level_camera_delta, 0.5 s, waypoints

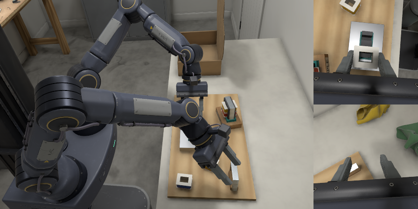R 138 686 441, 56 76 -33, -51 0 -86, 60. L 56 747 731, -3 88 -47, -100 1 8, 49. Camera 850, -7 68 73, 99 11 0

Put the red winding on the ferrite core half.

R500500500 L496505481491501495487
